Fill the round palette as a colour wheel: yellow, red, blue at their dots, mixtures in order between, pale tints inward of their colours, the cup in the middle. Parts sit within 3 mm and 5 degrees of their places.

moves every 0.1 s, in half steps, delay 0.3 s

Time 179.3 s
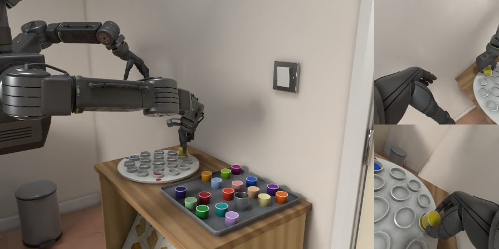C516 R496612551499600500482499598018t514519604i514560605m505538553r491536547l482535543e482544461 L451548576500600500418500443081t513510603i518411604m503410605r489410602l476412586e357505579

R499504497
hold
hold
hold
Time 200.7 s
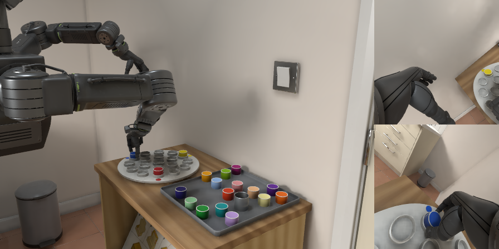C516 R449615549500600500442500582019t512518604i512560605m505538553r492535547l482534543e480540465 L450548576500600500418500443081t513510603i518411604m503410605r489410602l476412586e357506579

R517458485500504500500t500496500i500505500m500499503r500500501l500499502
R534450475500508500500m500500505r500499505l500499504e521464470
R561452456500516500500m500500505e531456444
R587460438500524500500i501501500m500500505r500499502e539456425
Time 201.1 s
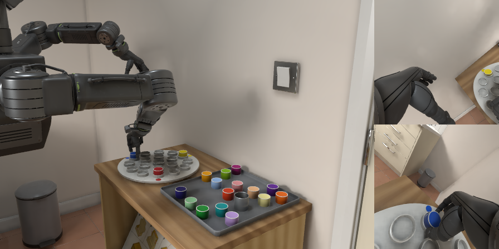C516 R449614548500600500442500582022t512515604i512563605m505538553r492535547l482534543e480540465 L451548576500600500418500443081t513510603i518411604m503410605r489410602l476412586e357506579

R606474424500534500500m500499504r500500502l501500501e540460417
R615484417500540500500m500499503l501500501e537462407
R618492416500544500500m500500502r500500503e531468413
R618496416500546500500m500500501r500500502l500500501e524466413
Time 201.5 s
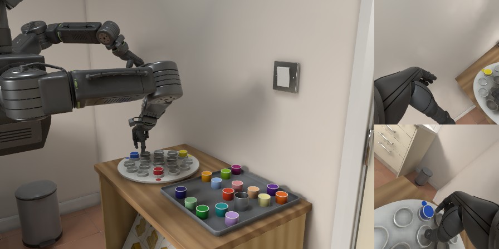C516 R457608543500600500448500585027t512512604i512567605m505537559r492534552l481533547e484533458 L450548576500600500418500443081t513510603i518411604m503410605r489410602l476412586e357505579

R618498416500548500500l500500501e520474419
R618498416500548500500r500500501l500500501e517486414
R618498416500548500500l500500501e516506412
R618500416498548499500e513514415
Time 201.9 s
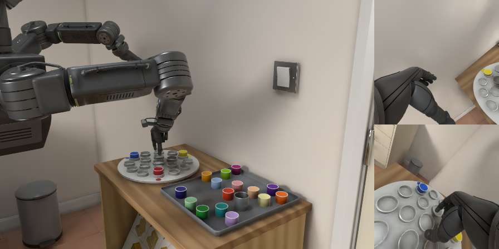C516 R475606531500600501468499595027t512512604i513567605m505537562r492534554l482533548e490527444 L451548576500600500418500443081t513510603i518411604m503410605r489410602l476412586e357505579

R619502414498546499500e509514419
R618506416498542499500
R606512424500534500500
R588520436500526500500
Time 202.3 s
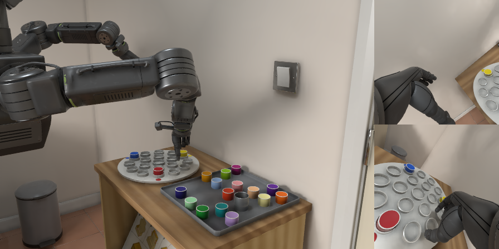C516 R493606519500600501493499600027t512512604i513567605m505537562r492534555l482533549e493526430 L451548576500600500418500443081t513510603i518411604m503410605r489410602l476412586e357505579

R562526454500518500500
R538528470
R519522484
hold
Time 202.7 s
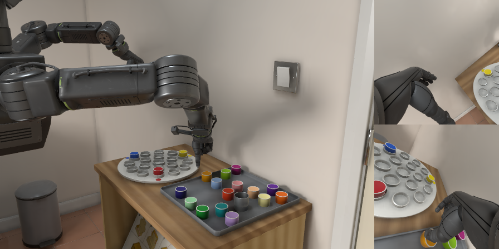C516 R510607507499600500513500599027t512512604i513567605m505537562r492534555l482533550e493529420 L451548576500600500418500443081t513510603i518411604m503410605r489410602l476412586e357505579

R501504496499500497500
hold
hold
hold
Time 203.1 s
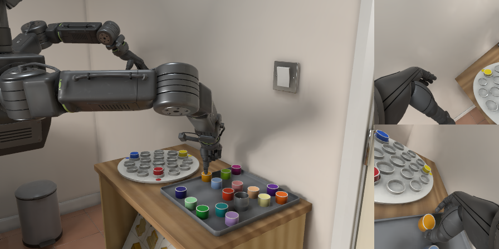C516 R516611504499600500517500599027t512512604i513567605m505537562r492534555l482533550e493532418 L451548576500600500418500443081t513510603i518411604m503410605r489410602l476412586e357505579

R497510501
R497520503
R497528503
R497530501
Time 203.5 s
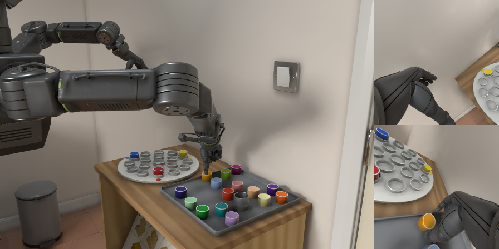C516 R516611503500600500517500599027t512512604i513567605m505537562r492534555l482533550e493532418 L451548576500600500418500443081t513510603i518411604m503410605r489410602l476412586e357505579

hold
R498512499
Re501498507
hold
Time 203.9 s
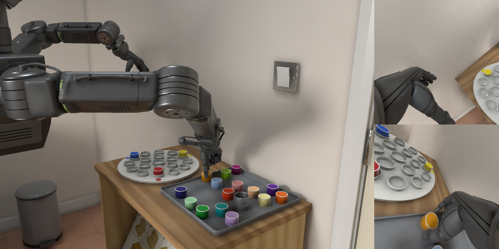C516 R516615504500600500517500599027t512512604i513567605m505537562r492534555l482533550e493534419 L451548576500600500418500443081t513510603i518411604m503410605r489410602l476412586e357505579

hold
hold
hold
hold
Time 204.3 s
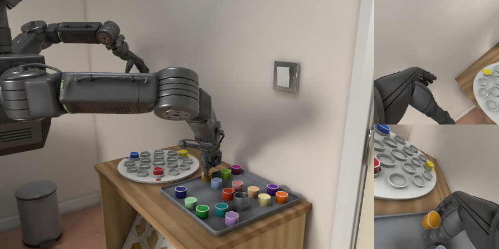C516 R516617504500600500517500599027t512512604i513567605m505537562r492534555l482533550e493534420 L451548576500600500418500443081t513510603i518411604m503410605r489410602l476412586e357505579

hold
hold
R496498500
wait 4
R499500497t500505500i500495500
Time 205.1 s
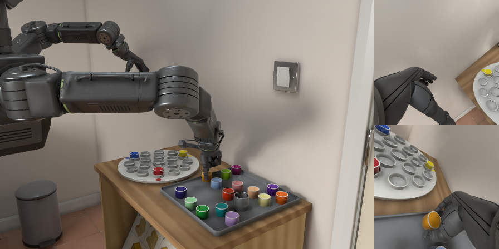C516 R516617504500600500517500599027t512512604i513567605m505537562r492534555l482533550e493534420 L451548576500600500418500443081t513510603i518411604m503410605r489410602l476412586e357505579

hold
Rt500505500i500495500
Rt500504500i500495500
Rt500504500
Rt501500500i500499500
